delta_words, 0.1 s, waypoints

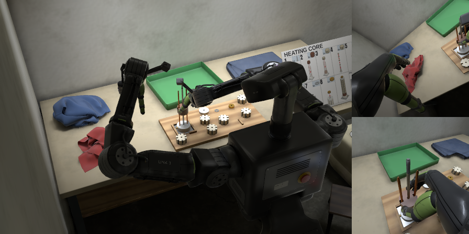R -12 1040 1400, -53 82 23, 38 -1 93, 38, tips 14 20 124, 24 73 125, 5 74 125, -10 43 56, -22 42 51. L -171 853 1185, 0 100 0, 37 0 -93, 96, tips 15 12 123, 21 -106 124, 4 -106 125, -13 -107 122, -28 -104 102. Base. Camera 1180, -3 62 79, 100 4 0

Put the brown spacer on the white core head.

R down 39 near 1 tipaway 0 close 14t504533490i498482496m501483495r500499500l501499500 L right 0 tipaway 0 B500501500
